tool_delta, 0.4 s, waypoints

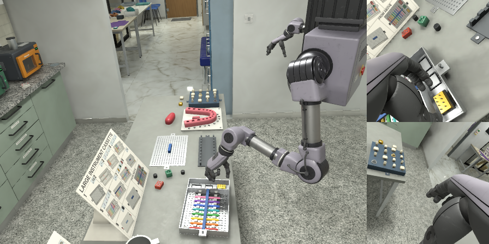R 572 614 1880, 0 100 0, -78 0 62, 96, tips 15 -12 123, 26 105 124, 5 106 125, -16 106 122, -40 102 103. L 99 871 996, 23 97 -12, 96 -24 -13, 48, tips 15 -15 124, 23 -78 125, 5 -79 125, -11 -40 66, -27 -37 59. Base. Camera 946, -4 50 87, 100 8 0

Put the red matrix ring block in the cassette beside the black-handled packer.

R500500500t500500500 L500500500500500500499t500500500i500500500m500500500r500500500l500500500 B546516436
